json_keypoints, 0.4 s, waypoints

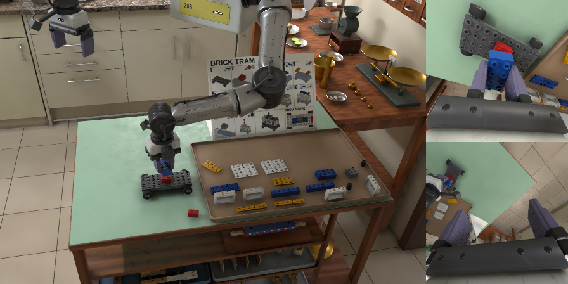R 593 -139 437, 0 0 -100, 0 -100 0, 94. L 575 137 104, 0 0 -100, -82 57 0, 30. Base. Camera 1385 711 958, -71 -36 -61, -47 88 4
{"right": {"points": [593.0, -139.2, 557.1, 593.1, -82.3, 437.0, 593.1, -196.3, 437.1]}, "left": {"points": [575.1, 137.1, 224.4, 554.1, 151.8, 104.5, 595.4, 123.0, 104.3]}, "base": [0.0, 0.0, 0.000]}

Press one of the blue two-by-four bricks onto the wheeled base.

{"right": {"points": [593.0, -139.4, 557.1, 593.1, -82.5, 437.1, 593.1, -196.5, 437.2]}, "left": {"points": [603.8, 88.2, 201.5, 598.0, 96.6, 81.5, 611.0, 81.4, 81.5]}}
